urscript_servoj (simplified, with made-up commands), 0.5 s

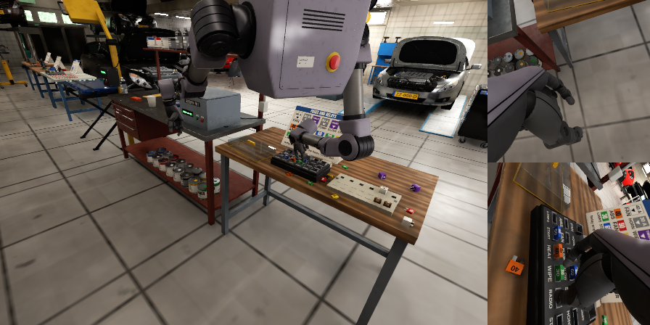R joints -26 1 110 -25 -55 19, 299 -345 103, -13 -25 -96, 96 -26 -6, 24, tips 15 19 124, 23 73 125, 5 43 74, -11 40 66, -27 37 60. L joints 55 -1 32 6 -90 -46, 599 259 218, -46 34 -82, -51 65 56, 24, tips 15 -20 124, 23 -73 125, 5 -44 74, -11 -40 66, -27 -38 59. Torso joints 664. Base. Camera -567 431 631, 80 -40 -46, -43 -90 4
right: servoj([-0.4623, 0.0165, 1.9117, -0.4361, -0.9668, 0.3357])
right: rq_move(192)
right: set_thumb([0.015, 0.019, 0.124])
right: set_index([0.023, 0.073, 0.125])
right: set_middle([0.005, 0.043, 0.074])
right: set_ring([-0.011, 0.040, 0.066])
right: set_little([-0.027, 0.037, 0.060])
left: servoj([0.9557, -0.0244, 0.5582, 0.1027, -1.5745, -0.7958])
left: rq_move(192)
left: set_thumb([0.015, -0.020, 0.124])
left: set_index([0.023, -0.073, 0.125])
left: set_middle([0.005, -0.044, 0.074])
left: set_ring([-0.011, -0.040, 0.066])
left: set_little([-0.027, -0.038, 0.059])
set_torso([0.664])
set_base([0.000, 0.000, 0.0000])

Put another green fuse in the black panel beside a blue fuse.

right: servoj([-0.6298, -0.0934, 1.6636, -1.4004, -0.6870, 0.8962])
right: set_index([0.023, 0.073, 0.126])
right: set_middle([0.005, 0.043, 0.075])
right: set_ring([-0.011, 0.040, 0.067])
right: set_little([-0.027, 0.038, 0.060])
left: servoj([0.9549, -0.0249, 0.5588, 0.1029, -1.5743, -0.7954])
left: set_thumb([0.014, -0.019, 0.124])
left: set_middle([0.005, -0.044, 0.075])
left: set_ring([-0.011, -0.040, 0.067])
set_base([0.000, 0.000, -0.0004])
